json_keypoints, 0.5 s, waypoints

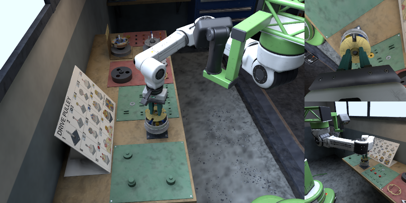R 680 224 127, 0 0 -100, 87 48 0, 26. Base. Camera 109 757 914, 54 -49 -68, -70 -72 -4
{"arm": {"points": [679.8, 223.9, 247.5, 659.9, 212.6, 127.5, 699.8, 234.7, 127.5]}, "base": [0.0, 0.0, 0.000]}

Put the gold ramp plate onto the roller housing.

{"arm": {"points": [679.7, 223.8, 227.6, 663.3, 214.5, 107.6, 696.2, 232.7, 107.6]}}
